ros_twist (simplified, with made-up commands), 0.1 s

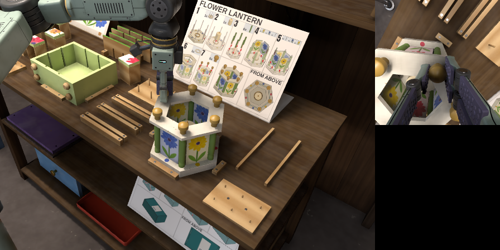R 601 -292 165, 0 0 -100, 98 22 0, 23. Camera -140 -526 701, 75 17 -64, 25 -97 4

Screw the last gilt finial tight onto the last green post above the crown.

twist: {linear: {x: 0.001, y: 0.004, z: 0.000}, angular: {x: 0.00, y: 0.00, z: -0.04}}
gripper: {position: 0.038}
